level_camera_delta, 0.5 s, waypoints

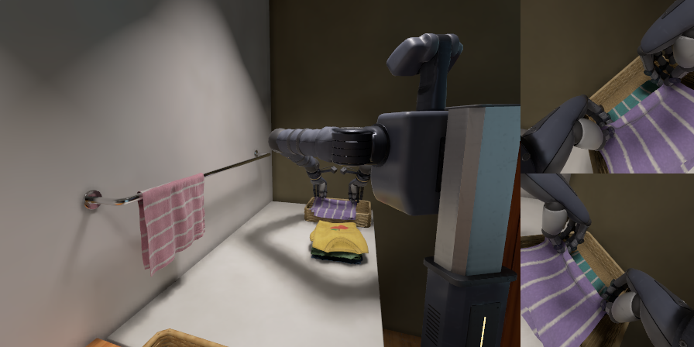R 457 383 1280, -5 100 2, 2 -2 100, 0, tips 17 46 122, 21 58 126, 4 55 124, -13 52 121, -27 54 110. L 317 384 1336, 5 100 -2, -49 1 -87, 0, tips 17 -44 122, 21 -59 126, 3 -58 125, -13 -53 122, -28 -54 110. Base. Camera 492, 0 18 98, 100 3 0

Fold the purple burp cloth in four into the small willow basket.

R515528536500500500500t501512495i499488495m500499500r500500500l500501500 L513528534500500500500t500487495i499513495m501503498r500499500l500500500 B500500500
